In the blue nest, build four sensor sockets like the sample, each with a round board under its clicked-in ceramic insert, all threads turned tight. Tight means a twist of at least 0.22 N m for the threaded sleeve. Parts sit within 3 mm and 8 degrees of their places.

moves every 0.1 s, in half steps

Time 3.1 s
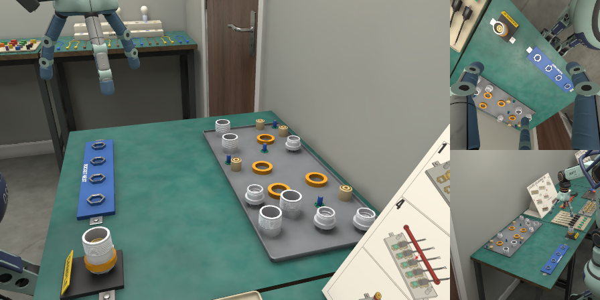C528 R448542391500600499455501589142t500418647i571541647m429541647e370450416

hold
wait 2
R500498500e496508501
Re494516503
Re494518503
Re494520503
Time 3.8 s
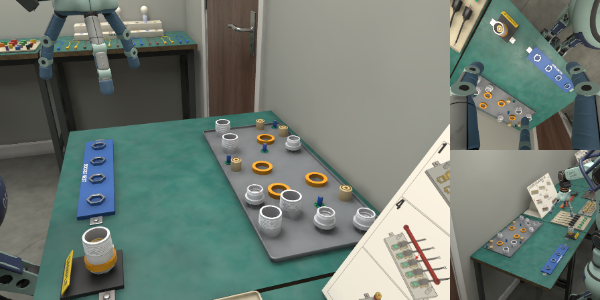C528 R448542391500600499455501589142t500418647i571541647m429541647e369452416

Re494522503
Re492526503
R500498500e492528503
Re492532503
Re495534505
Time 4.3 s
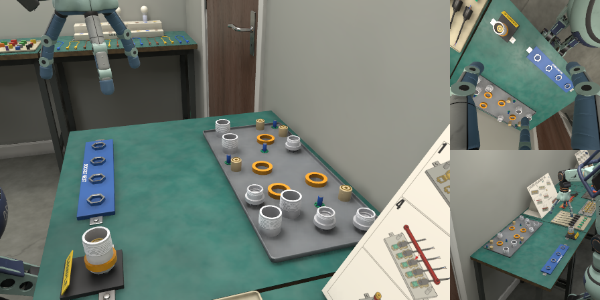C528 R448542391500600499455501589142t500418647i571541647m429541647e367460417

Re495536505
Re495538505
Re497538507
Re497538507
Re499540506
